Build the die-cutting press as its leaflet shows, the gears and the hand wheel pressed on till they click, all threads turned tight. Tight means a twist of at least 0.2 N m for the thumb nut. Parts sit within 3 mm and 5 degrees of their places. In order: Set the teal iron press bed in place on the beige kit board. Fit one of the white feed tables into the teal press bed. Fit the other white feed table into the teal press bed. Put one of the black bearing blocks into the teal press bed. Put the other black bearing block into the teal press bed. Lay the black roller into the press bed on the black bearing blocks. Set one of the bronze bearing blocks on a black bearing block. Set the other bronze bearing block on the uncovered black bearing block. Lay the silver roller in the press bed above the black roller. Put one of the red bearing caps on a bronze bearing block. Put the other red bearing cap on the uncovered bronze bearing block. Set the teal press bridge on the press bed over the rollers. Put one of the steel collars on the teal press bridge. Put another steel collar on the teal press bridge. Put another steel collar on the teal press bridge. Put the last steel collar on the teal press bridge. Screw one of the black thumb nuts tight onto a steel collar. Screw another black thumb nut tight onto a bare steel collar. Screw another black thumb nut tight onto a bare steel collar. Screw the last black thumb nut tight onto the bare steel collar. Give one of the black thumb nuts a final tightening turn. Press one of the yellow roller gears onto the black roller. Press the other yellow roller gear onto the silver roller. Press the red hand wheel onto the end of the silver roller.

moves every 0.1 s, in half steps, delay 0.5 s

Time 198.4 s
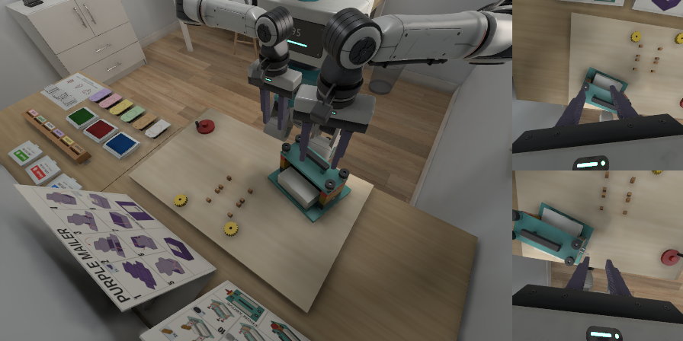C554 R507621376500600500418501557040e454559429 L532605328500600500406500535059e602552352

L500500500
hold
hold
hold
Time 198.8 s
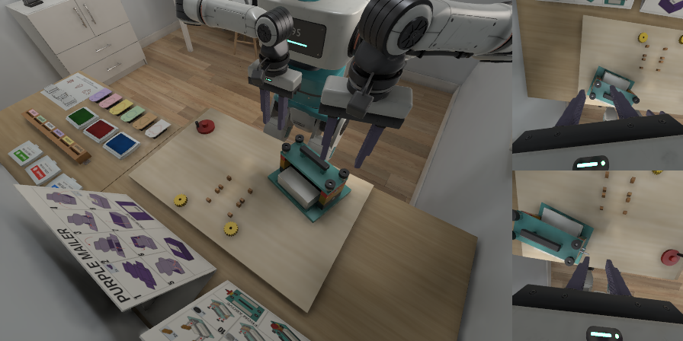C554 R507621376500600500418501557040e454559429 L541599324500600500406500535059e607552353

R510502483500492500500
R522504464500484500500
R533508445500476500500
R539512435500472500500
R528528449499478502500
R516544472499488502500
R507542488 L500500500
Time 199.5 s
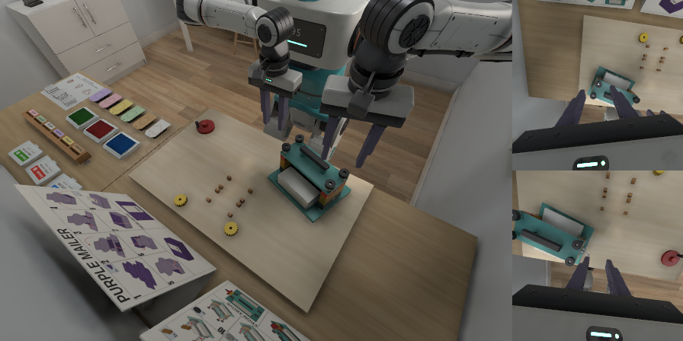C554 R508621375501600500417501555040e455559428 L541599324500600500406500535059e607552353

R500532496
R500518500
hold
hold
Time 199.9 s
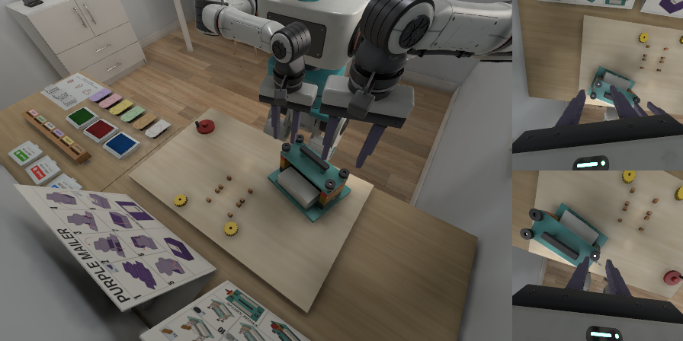C554 R515625363500600501408500540040e468564421 L541599324500600500406500535059e607552353

R498500499500500500460
hold
R500500500
hold
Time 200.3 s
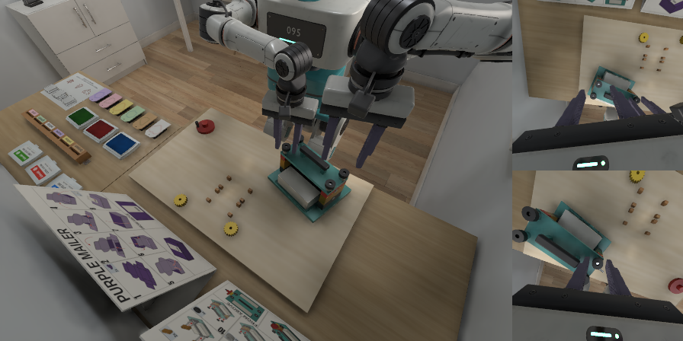C554 R516632362500600500407500538040e469567420 L541599324500600500406500535059e608552353

hold
hold
hold
hold
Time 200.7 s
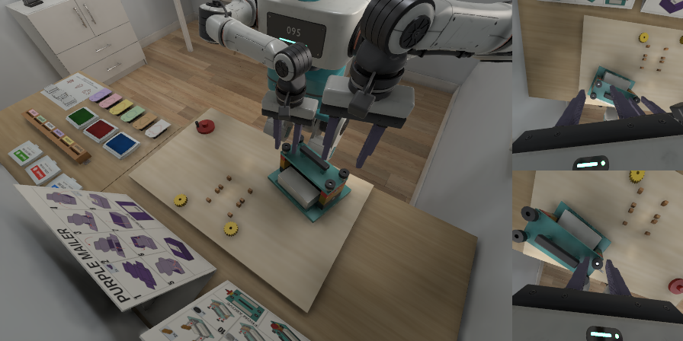C554 R516632362500600500407500538040e469567420 L541599324500600500406500535059e608552353

R500500500500544500500
R500500500500590500500
R500500500500606500500
R500500500500600500500
R500500500500564500500
R500498500500526500500
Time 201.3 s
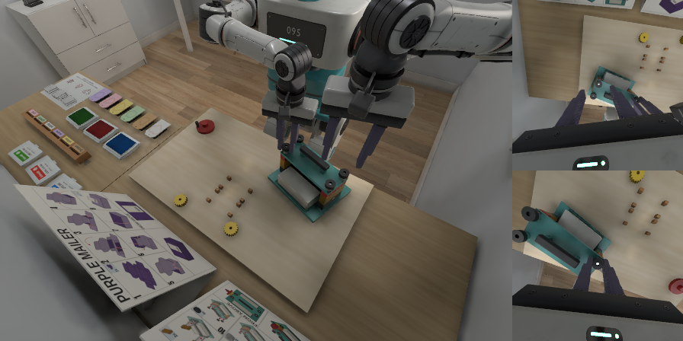C554 R516632361500600500407500538024e469567420 L541599324500600500406500535059e608552353

hold
hold
hold
hold
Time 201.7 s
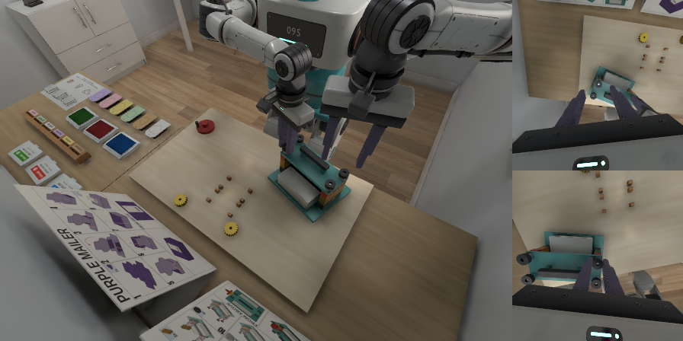C554 R516632362500600500453500588024e469566420 L541599324500600500406500535059e608552353

R498498499
hold
hold
R498498499500504500515
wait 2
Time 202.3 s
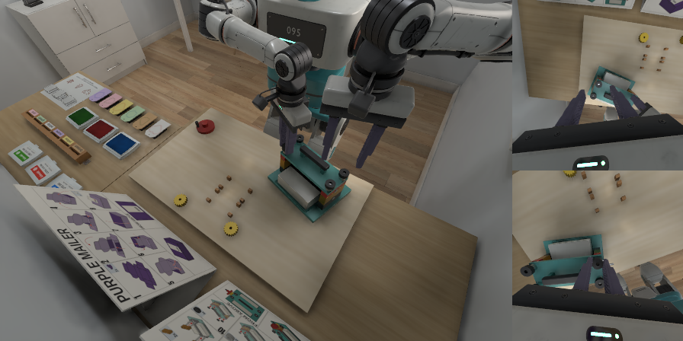C554 R516632362500600500461500592024e469565420 L541599324500600500406500535059e608552353

hold
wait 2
R499486502
R496462500
R467460489496496503517
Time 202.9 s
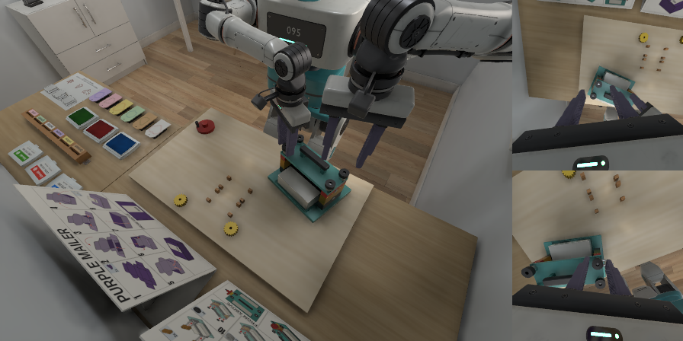C554 R516632361500600500463500593039e469565420 L541599324500600500406500535059e608552353

R424482476492490507500
R389506465490484510500
R377522461489482512500e451504518
R378530459488480514500
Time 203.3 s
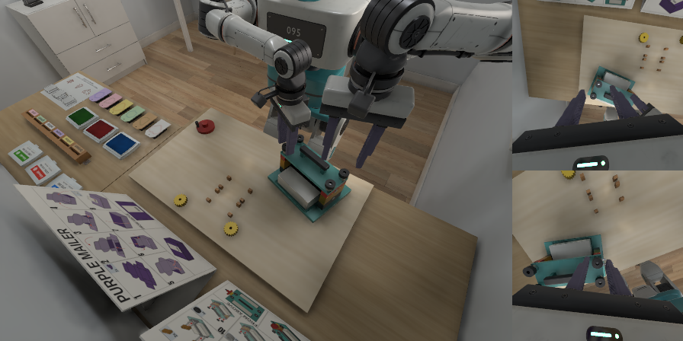C554 R516630362500600500463500593039e469565421 L541599324500600500406500535059e608552353

R378532459487480515500
R376534460488482516500
R374532459488482516500
R376532460488482516500
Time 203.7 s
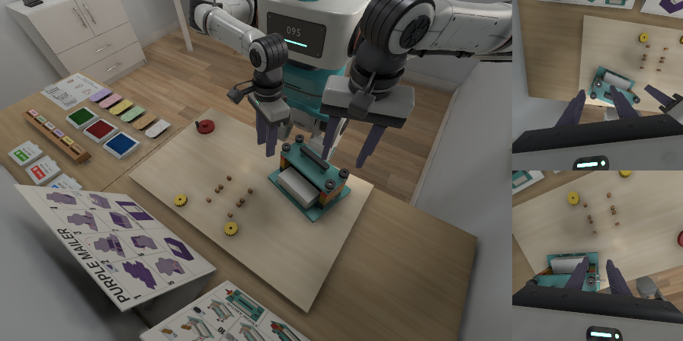C554 R497627356495600494455503589054e463563423 L541599324500600500406500535059e608552353

R376530460488482516500
R380530460490482517500
R384530462490482517500
R401524468491486516500
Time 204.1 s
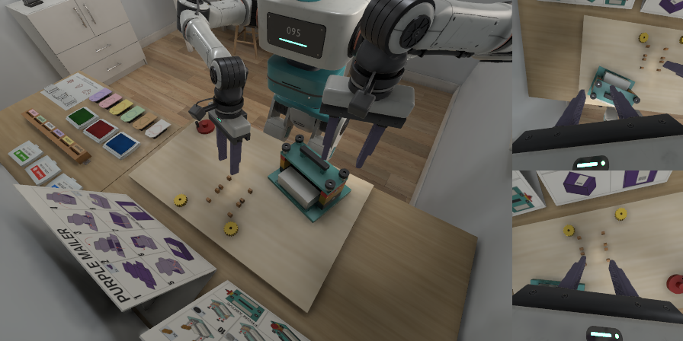C554 R470634347485598484442505581056e453566427 L541599324500600500406500535059e608552353

R429516476494490510500
R460508485496494507500
R485502494
hold
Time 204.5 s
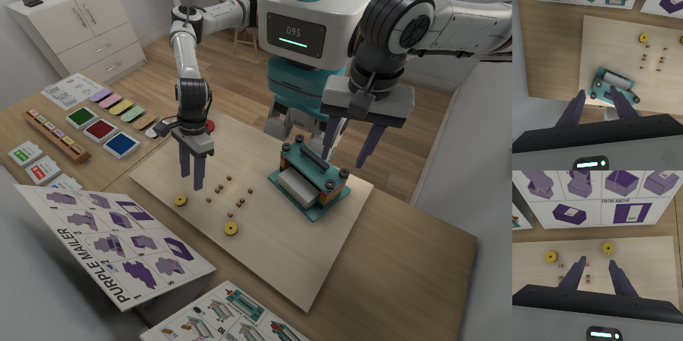C554 R443641339477594474430502572056e447572430 L541599324500600500406500535059e608552353

hold
hold
hold
hold
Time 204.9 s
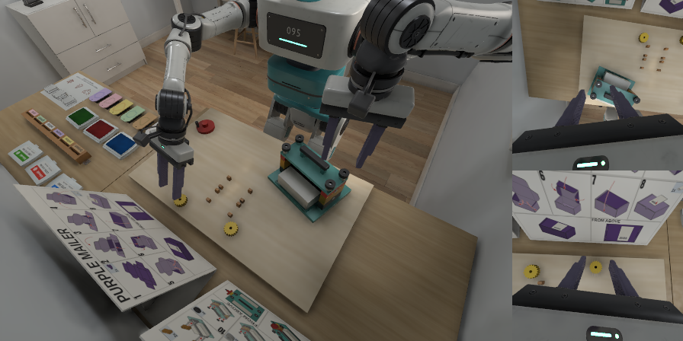C554 R429645334472591469426500567056e445577430 L541599324500600500406500535059e608552353

hold
R501502498
hold
R503502499
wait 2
R500520500
R502544501
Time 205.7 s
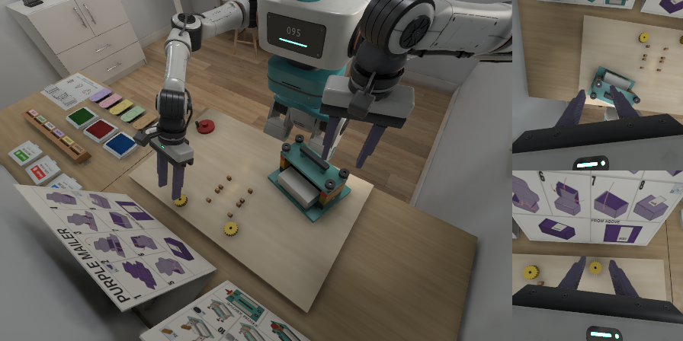C554 R429644334472591469426500567056e445577430 L541599324500600500406500535059e608552353

R502564501
R500572500
R500562500
R500542500
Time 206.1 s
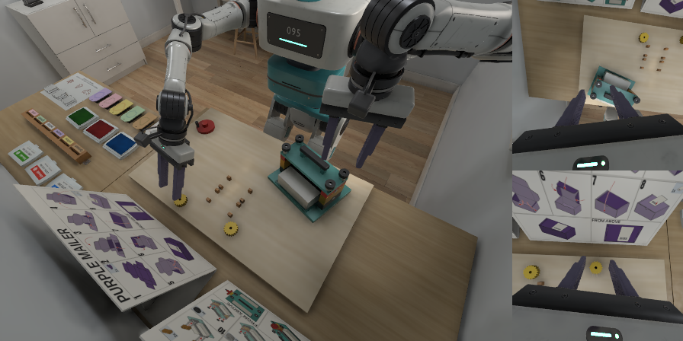C554 R429645334472591469426500567056e445577430 L541599324500600500406500535059e608552353

R500520500
R500506500
hold
R500502500500500500460
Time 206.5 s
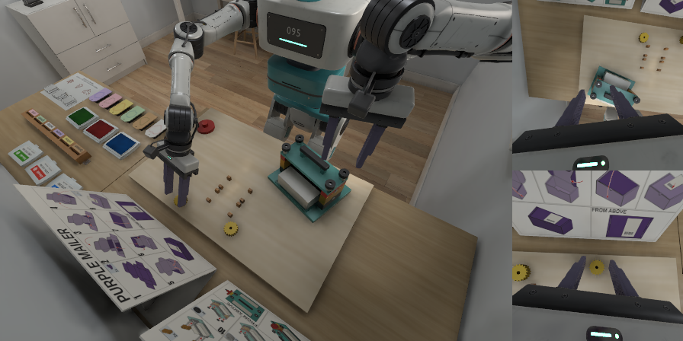C554 R429657334472591469426500567056e445583429 L541599324500600500406500535059e608552353

R500502500500500500460
R500502500500500500460
hold
R497502501500500500460
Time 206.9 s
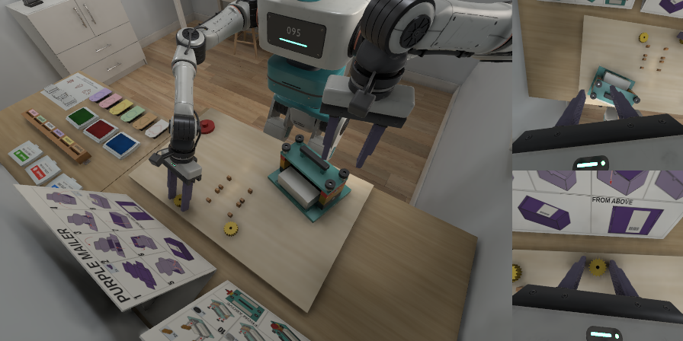C554 R430663334472591469426500567056e446586429 L541599324500600500406500535059e608552353

R497502501500500500465
hold
hold
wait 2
R502480501
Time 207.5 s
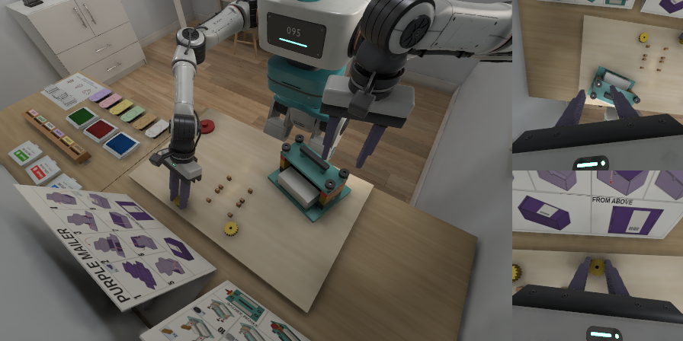C554 R430663334472591468426500567035e446586429 L541599324500600500406500535059e608552353

R508458507499502497500
R527454517492512486500
R549466527482524474500
R561482534478532465500
R566494537478534458500e447490553
R566498537480536454500e453496556
R566498537482536451500 Le501496503
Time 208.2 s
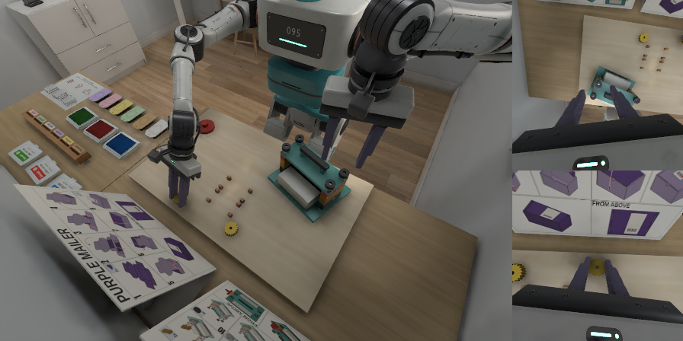C554 R430658335472591468426501567035e444583430 L541599324500600500406500535059e608552353

R568500538486536451500
R568496538486534451500
R567500540489534450500
R565498539493532448500
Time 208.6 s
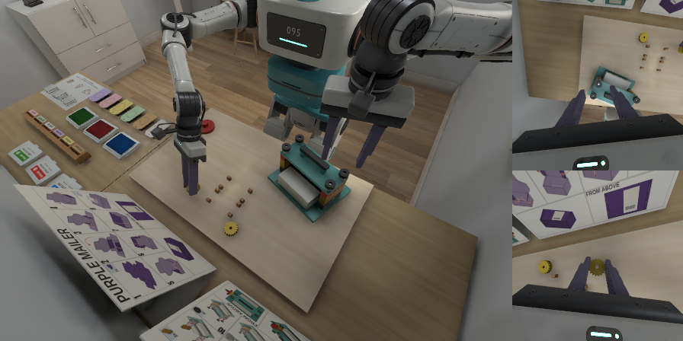C554 R443654342486590459446528579035e433579441 L541599324500600500406500535059e608551353

R565498539495530447500
R567496540498530446500
R567496540501530445500
R565496539503528446500
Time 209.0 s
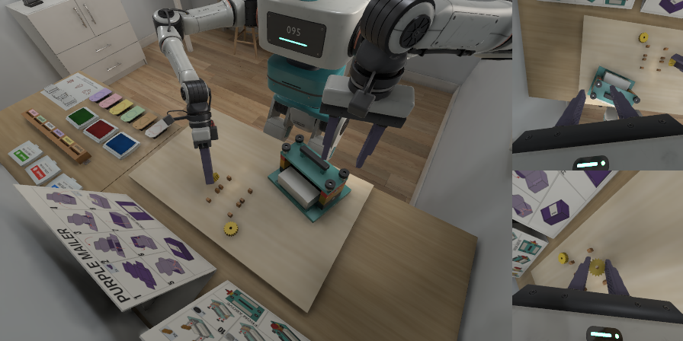C554 R457653350505586449484551584035e425581452 L541599324500600500406500535059e608551353

R565496539505526446500
R567496540506524444500
R567494540509522443500
R564494541511520444500
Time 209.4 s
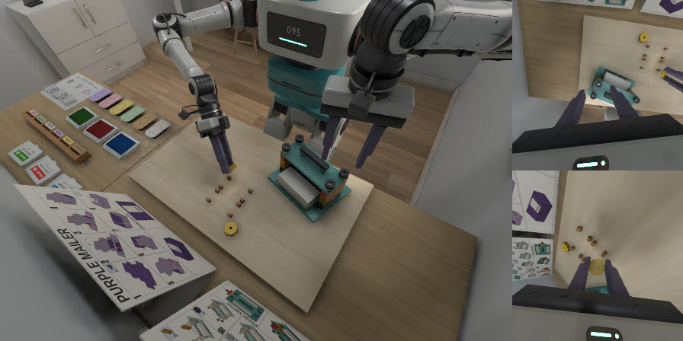C554 R472653359524577441526553581035e419588463 L541599324500600500406500535059e608551353

R564494541513518443500e502540533
R566496542515516444500e504540530
R563502535516512447500
R559510526515510453500
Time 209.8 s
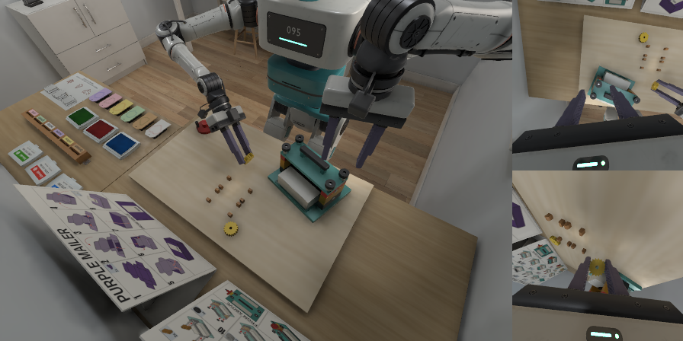C554 R487652368542565436560532573035e417597472 L541599324500600500406500535059e608551353

R544524511508506473500
R529532498
R520520488
R513508485
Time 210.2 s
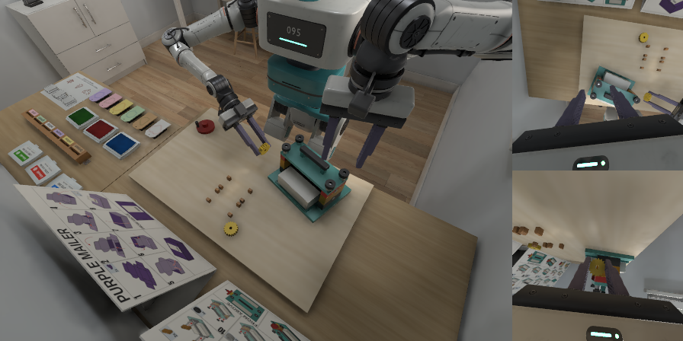C554 R501650377557550435577495564035e418607480 L541599324500600500406500535059e608551353

R509502489
R505500491
hold
hold
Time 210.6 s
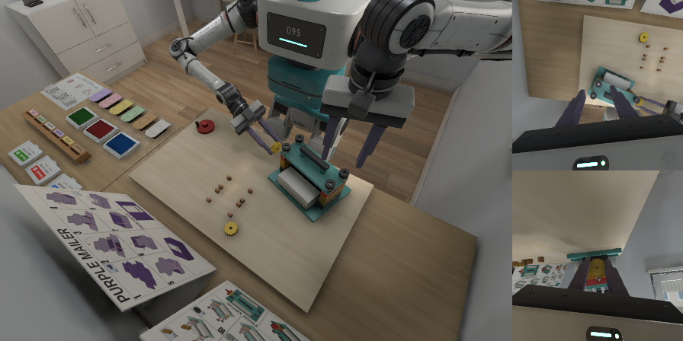C554 R511655379564540435576474559035e421617481 L541599324500600500406500535059e608551353

hold
hold
hold
hold
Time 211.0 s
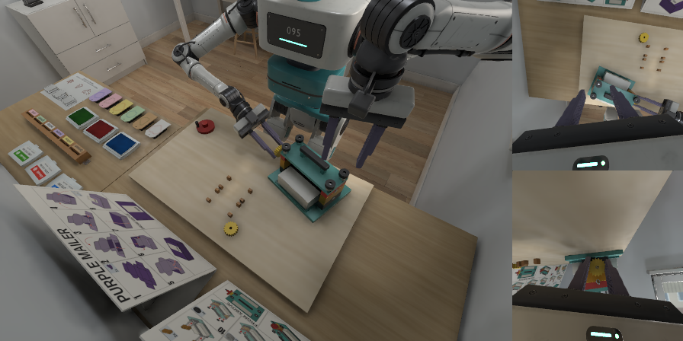C554 R514656377564541435576474559035e423620478 L541599324500600500406500535059e608551353

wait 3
R501500498
R505502496
R510502490
R513500485
R514498483
R512500484
R512500484
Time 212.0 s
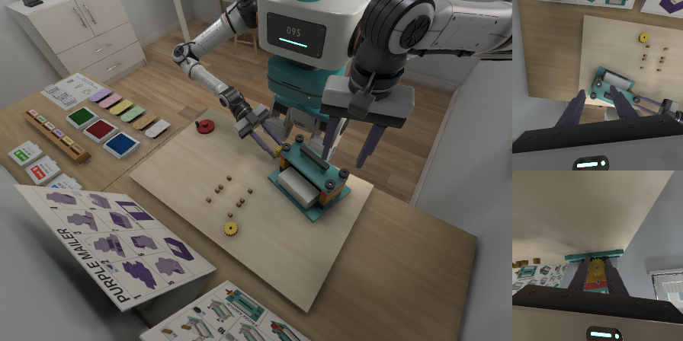C554 R514656376564541435576474559035e423620478 L541599324500600500406500535059e608551353

R512500486
hold
R502502497
hold
